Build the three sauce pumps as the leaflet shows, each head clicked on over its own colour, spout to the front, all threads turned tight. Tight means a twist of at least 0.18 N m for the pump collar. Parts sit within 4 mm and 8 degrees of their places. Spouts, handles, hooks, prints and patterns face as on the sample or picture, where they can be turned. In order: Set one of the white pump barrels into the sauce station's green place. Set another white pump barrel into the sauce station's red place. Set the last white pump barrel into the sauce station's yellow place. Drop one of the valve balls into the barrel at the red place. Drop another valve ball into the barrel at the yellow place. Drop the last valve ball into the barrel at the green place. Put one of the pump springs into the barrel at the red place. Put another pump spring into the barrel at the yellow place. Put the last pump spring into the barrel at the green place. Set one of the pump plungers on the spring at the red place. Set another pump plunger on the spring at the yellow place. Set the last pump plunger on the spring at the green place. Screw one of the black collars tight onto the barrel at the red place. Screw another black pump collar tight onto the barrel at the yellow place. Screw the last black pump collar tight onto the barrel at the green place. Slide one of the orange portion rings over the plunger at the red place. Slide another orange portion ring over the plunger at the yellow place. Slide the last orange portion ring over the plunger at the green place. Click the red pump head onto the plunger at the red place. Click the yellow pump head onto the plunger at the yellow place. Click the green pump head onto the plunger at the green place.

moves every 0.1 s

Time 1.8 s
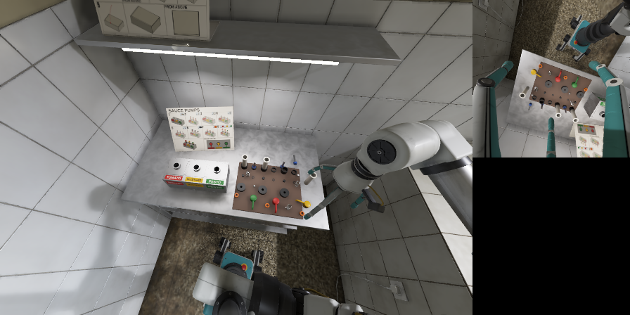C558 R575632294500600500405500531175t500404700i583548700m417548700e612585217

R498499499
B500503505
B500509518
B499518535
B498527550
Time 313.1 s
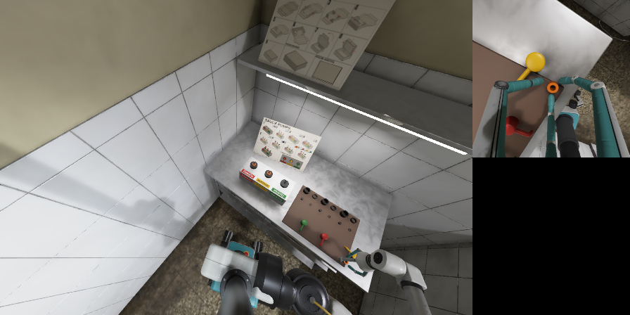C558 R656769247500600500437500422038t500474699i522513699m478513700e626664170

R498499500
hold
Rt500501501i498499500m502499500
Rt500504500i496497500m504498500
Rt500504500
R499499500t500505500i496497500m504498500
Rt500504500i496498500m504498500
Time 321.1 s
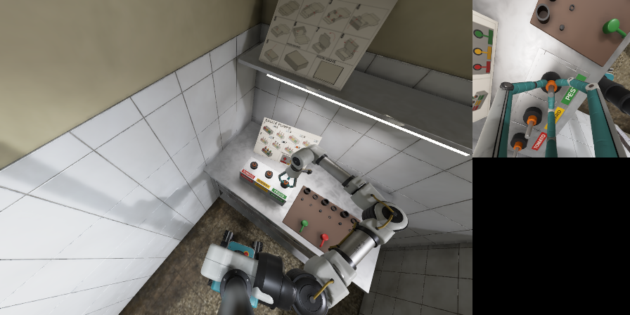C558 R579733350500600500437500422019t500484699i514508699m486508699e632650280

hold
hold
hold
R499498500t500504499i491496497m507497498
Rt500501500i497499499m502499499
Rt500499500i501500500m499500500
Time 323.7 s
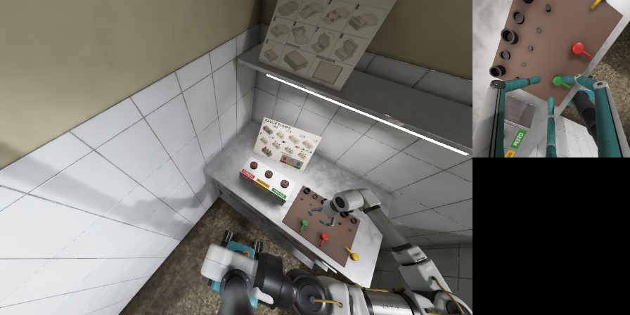C558 R618737299500600500438500421051t500468699i528516699m472516699e646656216

R534530451
R532532454
R529532459500499500500e485507455
R522528469e488506468
R514523480e492504481
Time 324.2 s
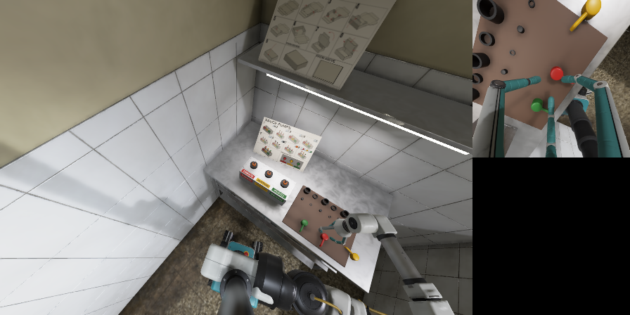C558 R632751280500600500439500421051t500468699i528516699m472516699e641658194

R506513491e496501492
R501506496e498501497
R499501499
hold
hold
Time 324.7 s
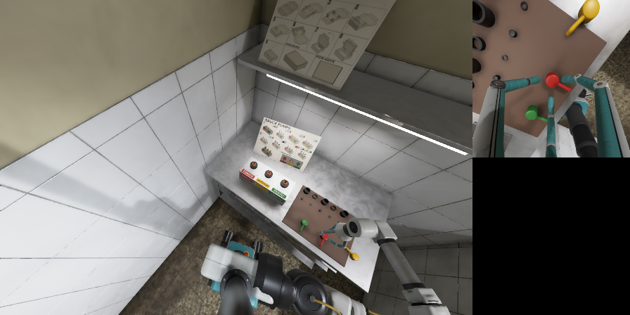C558 R634755278500600500439500421051t500468699i528516699m472516699e640659193

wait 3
R499505499
R498513499
R498522499
R498527500
R499525499
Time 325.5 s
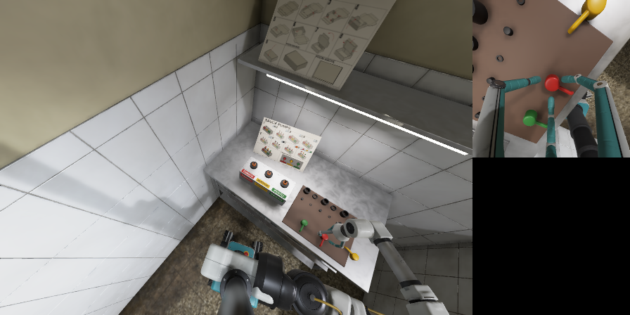C558 R634762278500600500439500421051t500468699i528516699m472516699e641659195

R499519499
R499510499
hold
hold
hold
Rt500502500i498499500m502499500
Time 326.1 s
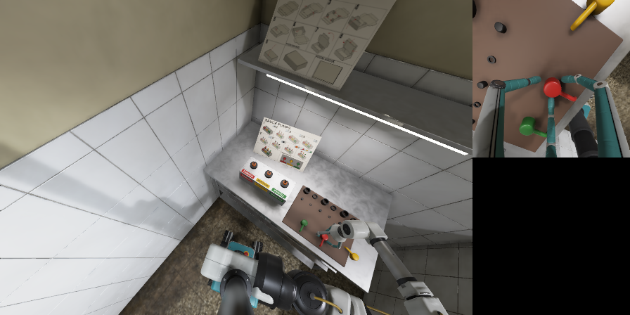C558 R634768278500600500439500421051t500468699i527516699m472516699e641659197

Rt500504500i496498500m504498500
Rt500504500m504498500
Rt500504500i496498500m504498500
Rt500504500i496497500m504498500
Rt500504500i496497500m504498500
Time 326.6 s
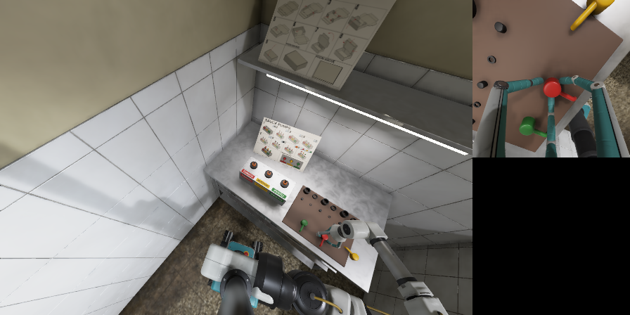C558 R634768278500600500439500421038t500475699i522512700m478513699e641659197

Rt500504500i496497500m504498500
Rt500504500i500501500m501500500
Rt500504500i500501500
Rt500503499i494497498m506497498
Rt500507497i484491495m514491495
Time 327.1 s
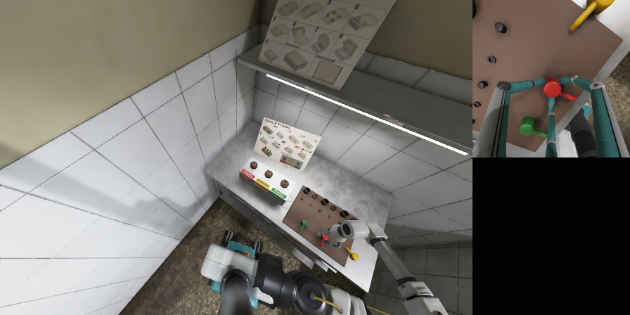C558 R634768278500600500439500421034t500478699i521512699m479513699e641659197

Rt500513495i477487492m522486492
R498498500t500515495m522487492
R498492500m522489493
R497484501
R493473506
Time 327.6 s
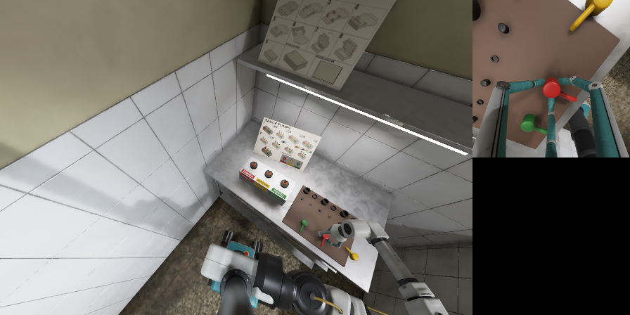C558 R634765278500600500439500421031t500479698i519510699m480512699e641659196

R487464512
R477458522
R470457530
R465459535
R462462538
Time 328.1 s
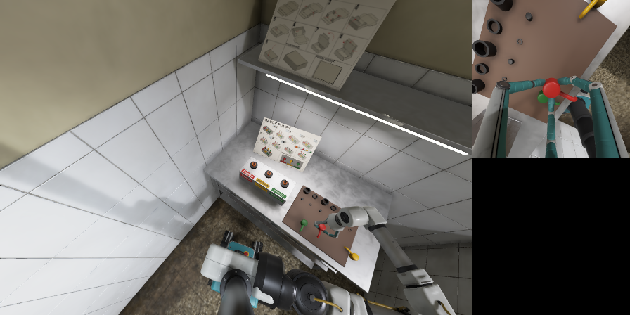C558 R623747290500600500439500421031t500479698i519510699m480512699e644658204

R460465539500499500500
R459467540
R459469541
R458471542
R457473542
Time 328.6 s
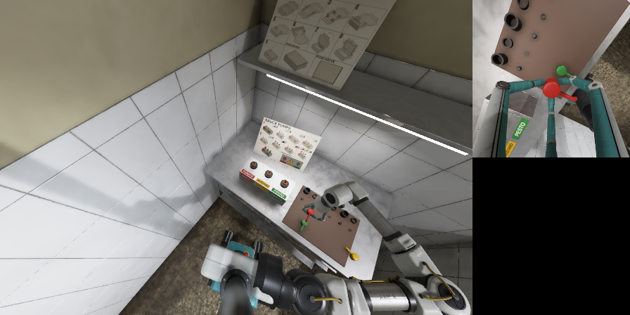C558 R605734308500600500440500420031t500479698i519510699m480512699e647654228

R457474543500499500500
R457475543e491478560
R456476543e488476558
R456477543e484479557
R456478544e480486557
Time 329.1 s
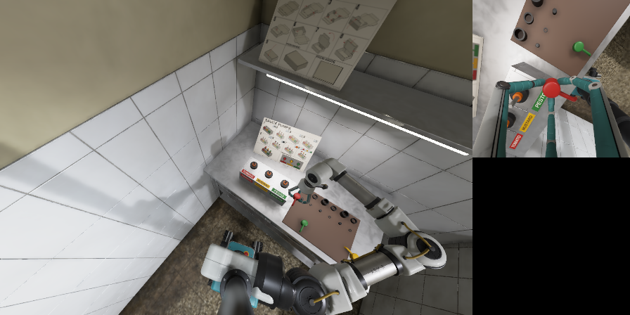C558 R586723327501600500440500420031t500479698i519510699m480512699e642646257

R456479544e477488555
R456480544e474489553
R455482544501499501500e471488550
R455483544e468491549
R455485545e465493548
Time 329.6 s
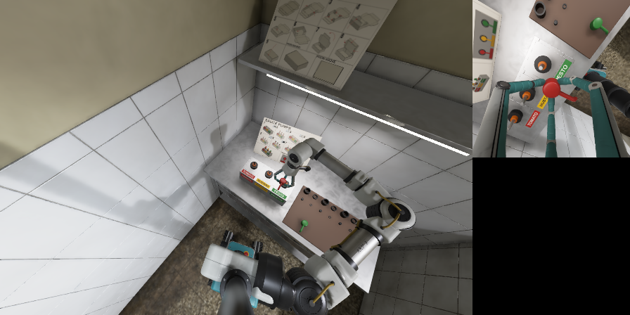C558 R567715347500600500441500419031t500479698i519510699m480512699e630640281

R455486545i479490492m521487492e462493546
R455489545e460496544
R455491545e457497542
R456495544501499500500
R460500540
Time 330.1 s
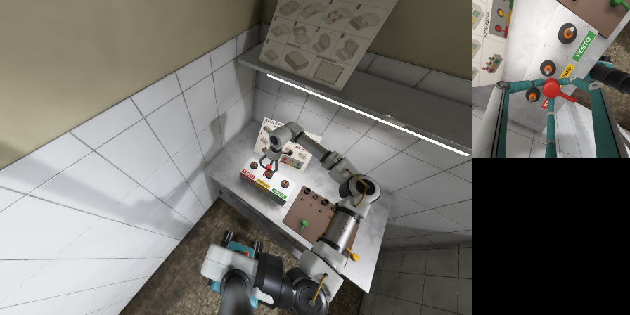C558 R548712367500600499442499419031t500479698i519510699m480511699e611638301

R468505531
R478507521
R488505511m522489493
hold
hold
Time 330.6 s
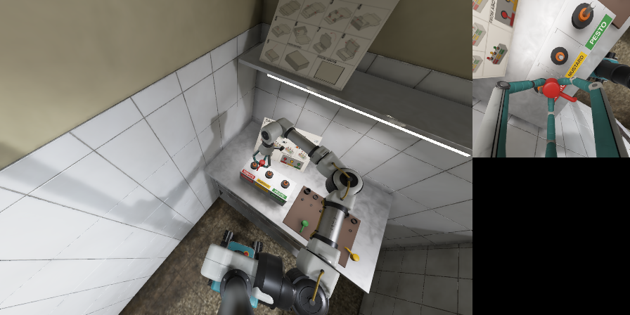C558 R541714375500600500442500419031t500479698i519510699m480511699e601640308

hold
hold
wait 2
R493500505
R487501511501501499500
R480503518502502499500
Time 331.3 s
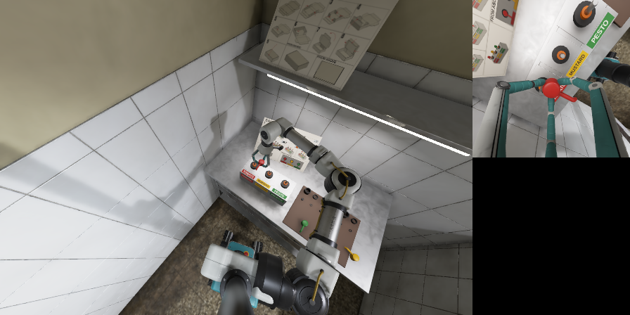C558 R539714377500600501442500419031t500479698i519510699m480511699e598640310

R478505521
R480508518502502500500
R485511514
R491512507502501500500t500513497i480489493m523489492
R496511503
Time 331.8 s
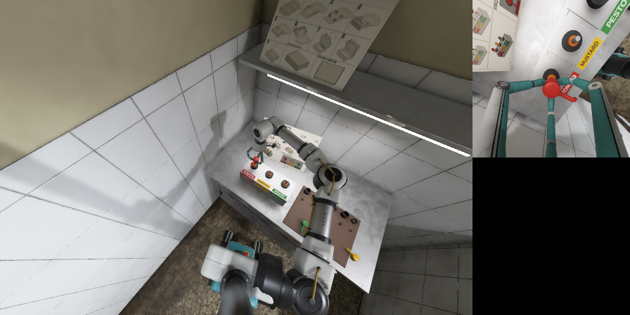C558 R533719384500600503440502420031t500479698i519510699m480512699e591642314

R498510499
R499509499
R499506499
hold
hold
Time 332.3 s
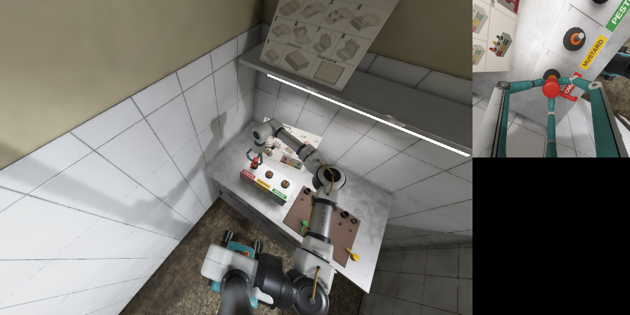C558 R532722384500600504439503421030t500479698i519510699m481512699e591644315

R499505499t500517495i474487490m526485490
R499508499t500529489i460480481m540477481
R499511499t500534486i454476476m545474476
R499513499t500534486m546473475
R499514499
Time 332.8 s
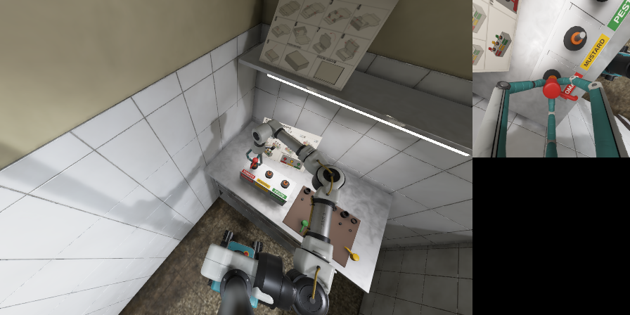C558 R532723385500600504439503421028t500481697i518509698m481512698e591645315

R499516499i454477476
Rt500533486i455476476m545473476
hold
R499506499
R499501499
R499500499
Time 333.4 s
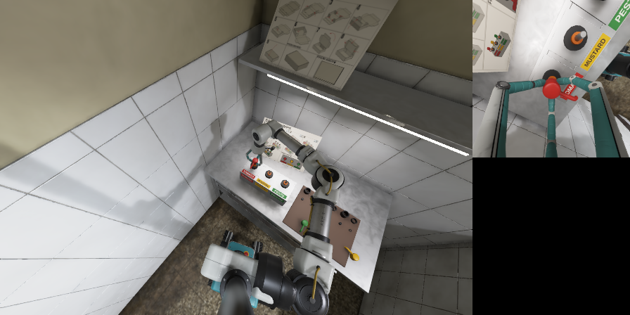C558 R532724385500600504439503421028t500481697i518508698m481512698e590646316

R499500499
hold
hold
Rt500517494i476487491m524485491
R499499499t500499500i500500501m500500501
Ri501500500m499500500
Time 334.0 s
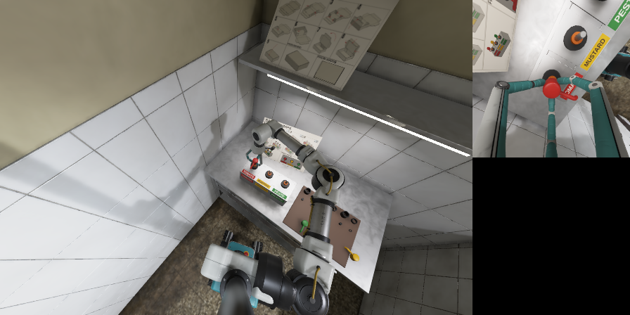C558 R532724384500600503439503420031t500479697i520509699m480513699e591645315

R499498499t500499500i501501500m499501500
R499493499t500499500i501501499m499501499
R499486499t500498500m498501500
R500475497t500492501i506505500m494503500
R504468494500499500500t500491502i507506501m494502501
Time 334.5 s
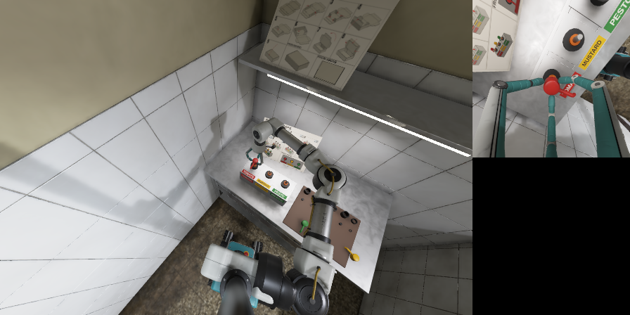C558 R533719384500600504439503420043t500473698i524513698m475515699e591643314

R514468485500498500500i506505501
R525473474500497500500i502502501
R536481464500496500500
R543489457500496500500t500499500
R546495454500496500500
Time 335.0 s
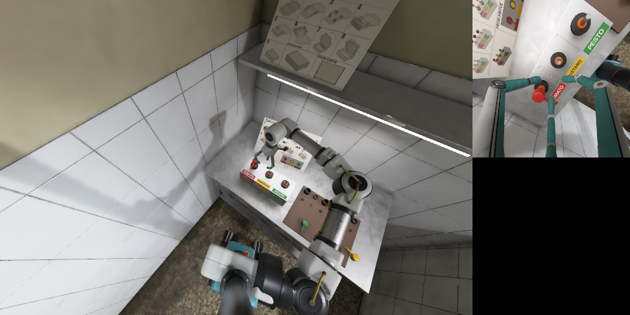C558 R547710371500600504444504417051t500468699i528516700m472516700e606638305

R547499453500496501500
R546502453499496501500e548501454
R546505453499496500500e545505452
R545506453499495500500e541505450
R545508454500495500500
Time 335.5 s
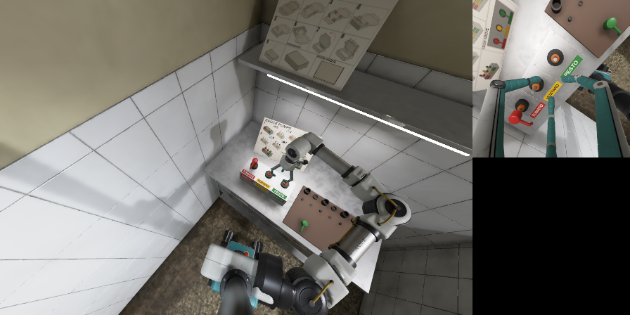C558 R568712350499600505449503414052t500468699i528516700m472516700e627639284

R545508454500496500500
R546509454500496500500
R546510454499496500500
R545511454499496500500
R545511454499496500500
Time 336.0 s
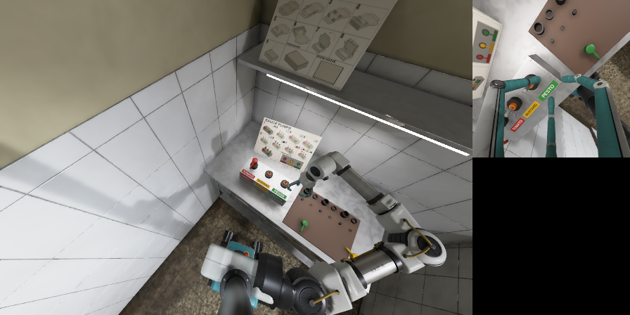C558 R589717331498600505455503411052t500468699i528516700m472516700e642644258

R545512454500495500500
R545513454500495500500
R545513455500496500500
R545513455500496499500
R545514455500496499500
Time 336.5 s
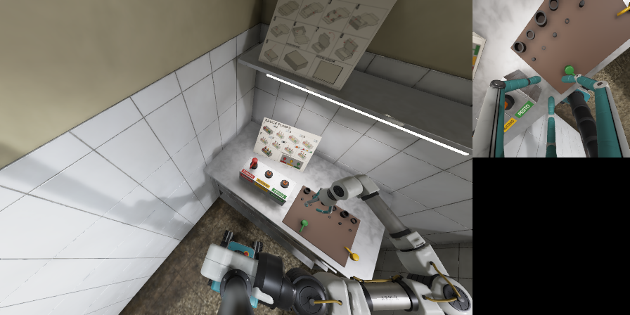C558 R609723311497600506461504408052t500468699i528516700m472516700e647651229

R545515454500496500500
R545516455500496500500
R544516455500496500500
R544517456500496500500
R544517456500496500500e482511448
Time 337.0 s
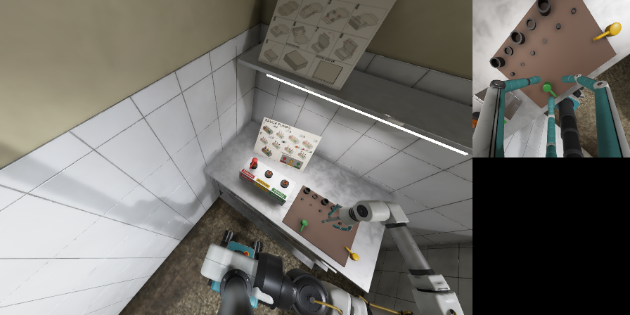C558 R630731292496600506467504406052t500468699i528516700m472516700e643657202

R545518455500495499500e481511452
R544518455500495499500e481510457
R544519456500496500500e481508461
R543521456500496500500e482506466
R544522457500496500500e483506470
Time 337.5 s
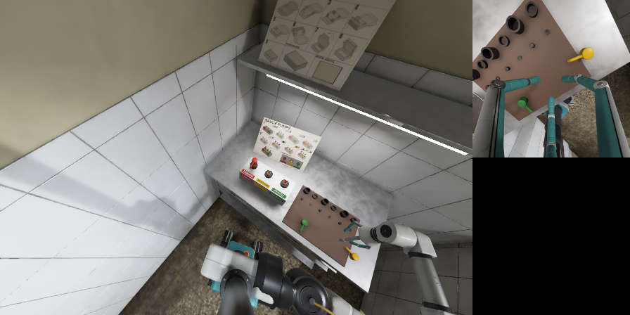C558 R651740273495600506474504404052t500468699i528516700m472516700e635661183

R543523456500496499500e485505476
R542524457501496499500e487505481
R539527460501496500500e490503485
R535528465501496500500e493503490
R526526474500497499500e497503496
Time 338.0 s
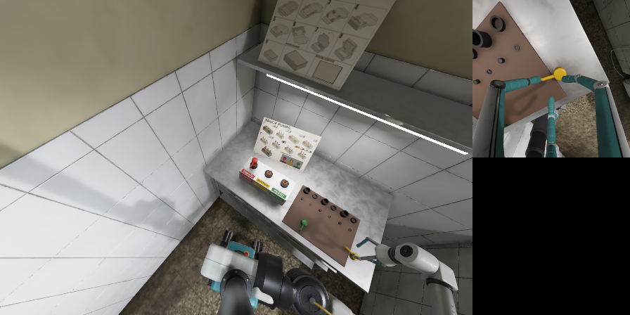C558 R669752255494600507480505402052t500468699i528516700m472516700e629662174

R516520484500498499500
R507512492
hold
R499501500
hold
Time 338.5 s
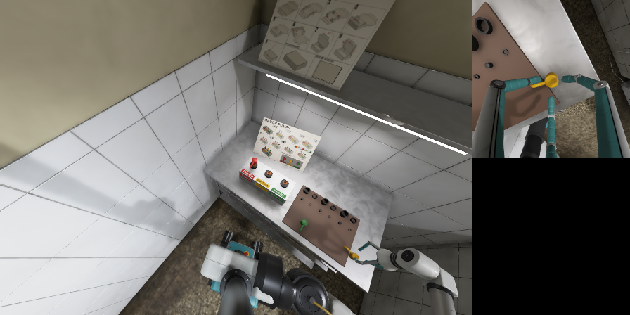C558 R672757252494600507481505402052t500468699i528516700m472516700e629663174

hold
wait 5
R499498501
hold
hold
hold
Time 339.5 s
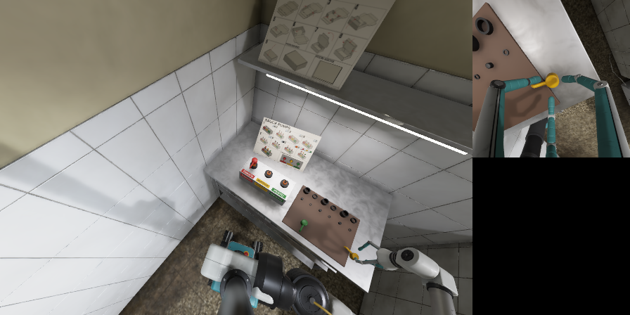C558 R672757253494600507481505402052t500468699i528516700m472516700e629663174

R497505501
R497513502
R497522502499499500500
R497527502
R497525502
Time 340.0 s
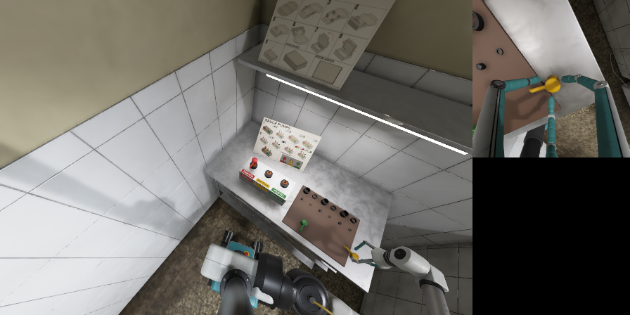C558 R671765253494600506482504402052t500468699i528516700m472516700e631663177

R497519501e504505507
R497510501e502505504
Re501503502
hold
hold
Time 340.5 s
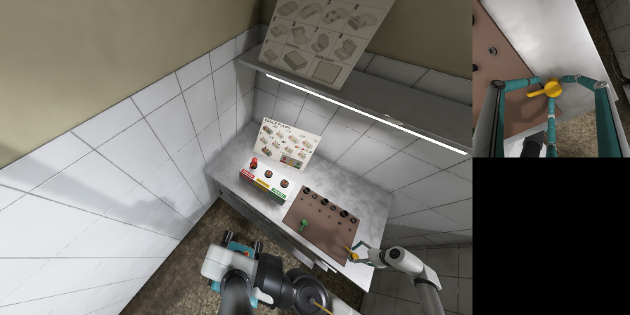C558 R671769254494600506482505402051t500468699i528516700m472517700e632663178

R499498500
Rt500502500i497499500m502498500
Rt500504500i495497500m504497500
Rt500504500m505497500
Rt500504500i496497500m505497500
Rt500504500i495497500m505497500
Rt500504500m505497500
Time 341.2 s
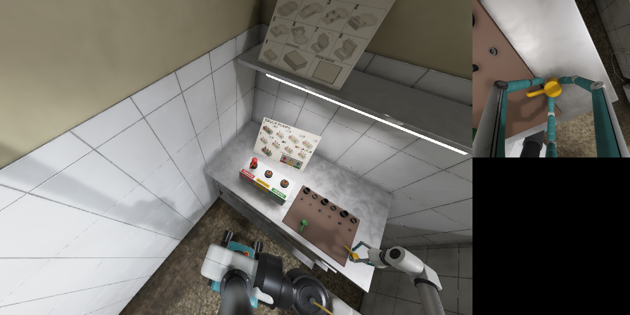C558 R671769254494600506482505402039t500474699i523512700m478513700e632663178

Rt500504501i499500500m501500500
Rt500504500
Rt500505500m500501499
Rt500506499
Rt500505500
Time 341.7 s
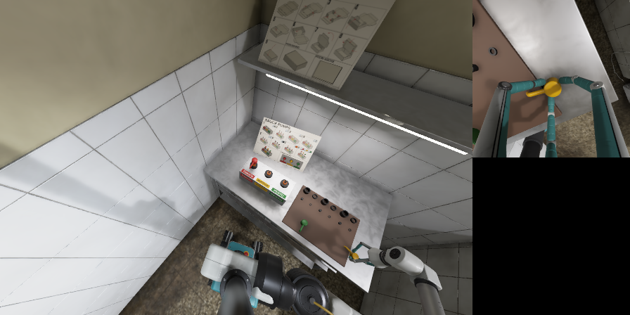C558 R671769254494600506482505402035t500480699i523513700m477513700e632663178

Rt500503499i493496498m507496498
Rt500508497i485491495m516490495
Rt500514494i477486491m523486492
R498498500t500515494i477488492
R498492500500499500500m522488492
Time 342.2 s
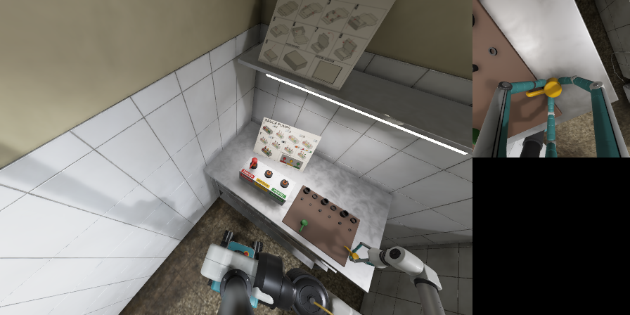C558 R671769254494600506482505402031t500482698i521511699m479512699e632663178

R496484502500497500500t500514496
R489473509500493499500m523488492
R480464518500488499500
R470460528500483498500e503497504
R463460535500481499500e506499509
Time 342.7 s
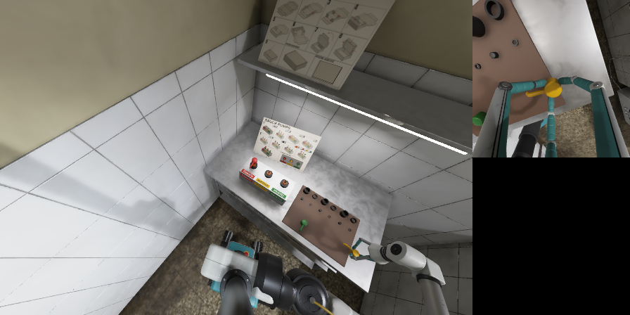C558 R665758259495600505495505400031t500482698i521512699m479512699e631662177

R459463540500479499500e510500516
R457465542500479499500
R455468543500479499500
R454469544501480499500
R454471544501480499500i478489492m523489492
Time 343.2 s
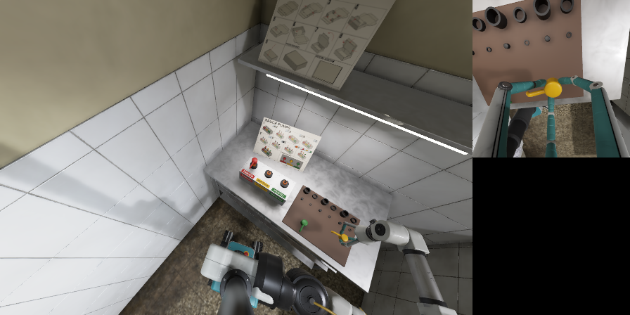C558 R647743277496600504527505404031t500482698i521512699m479512699e637660187

R454473544500479499500
R454474544500479499500
R453475545500479499500
R452476545500480499500
R452476545500480499500
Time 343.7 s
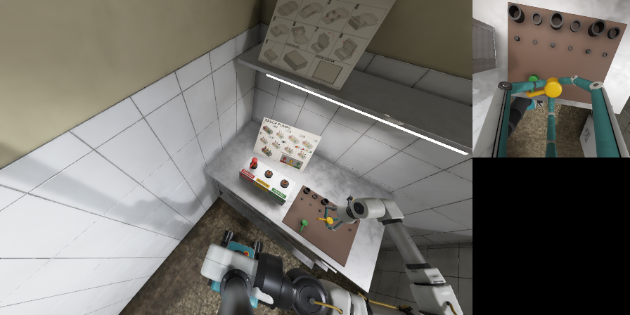C558 R626732297497600503556504417031t500482698i521512699m479512699e645656208

R452477545500479499500e508486557
R452478545501479499500e504484559
R452478545501479499500e501481559
R452479545500480499500t500513496i477490492m524489492
R452479546500480499500
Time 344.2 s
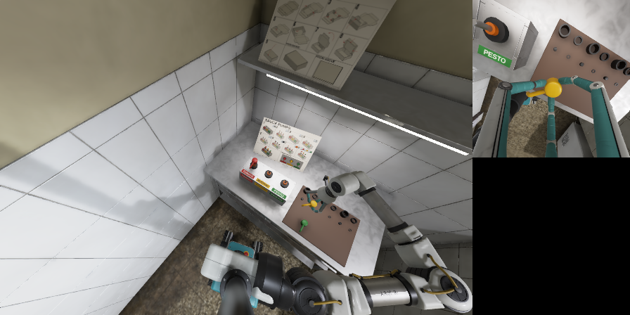C558 R606722317498600502579503439031t500482698i521512699m479512699e646648237

R452481546500479499500
R452482546500479499500
R451483545500479499500
R451484546500480500500e476488559
R451485546501480500500e472488557
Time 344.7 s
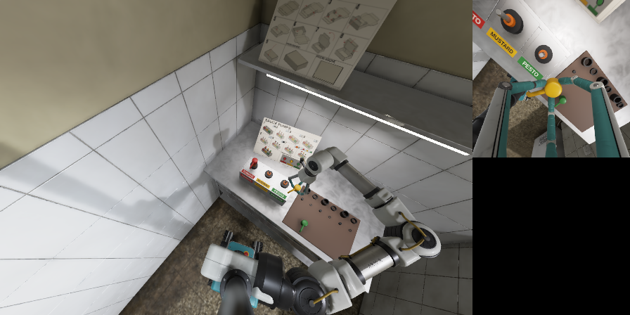C558 R587716335499600500594501465031t500482698i521512699m479512699e638642266

R451487547501480499500
R450490546501479499500
R452494545500480499500
R456498542500481500500
R465504533500485500500
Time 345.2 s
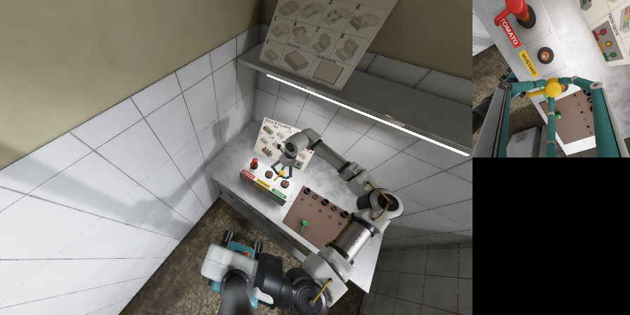C558 R564711358500600500600500498031t500482698i521512699m479512699e622639291

R476508521501489500500
R488507510501494500500
hold
R498500500i476491492m523490492
hold
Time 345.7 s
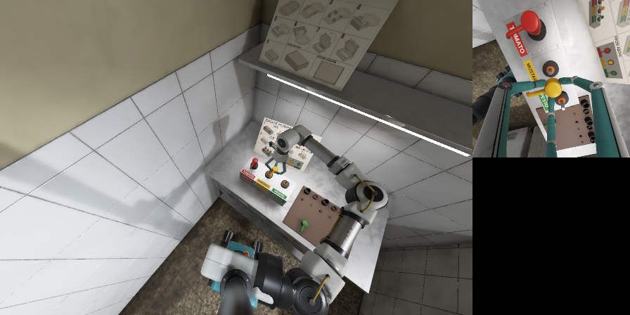C558 R559714364500600500600500508031t500482698i521512699m479512699e617641296

hold
hold
hold
R498499498
hold
hold
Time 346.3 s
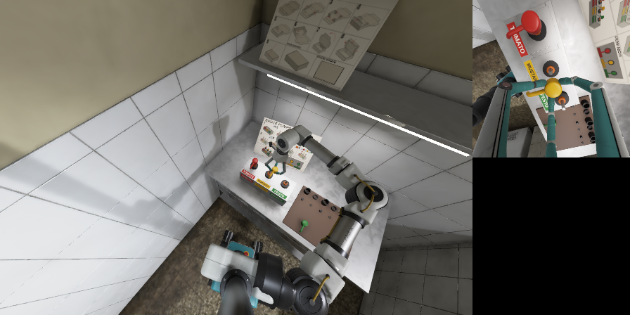C558 R558714363500600500600500508031t500483698i520512699m479512699e617641296

R499499499
Ri477490492m524491492
hold
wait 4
R493501503501499500500
R488504507502498500500
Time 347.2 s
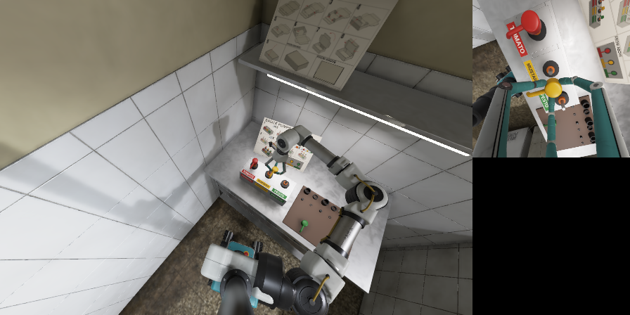C558 R558714363500600500600500508031t500483698i521512699m479513699e617641297

R486508509503497500500
R487511508503498501500
R492512505
R496511502
R498510500t500512497i476491492m524490492e501504500
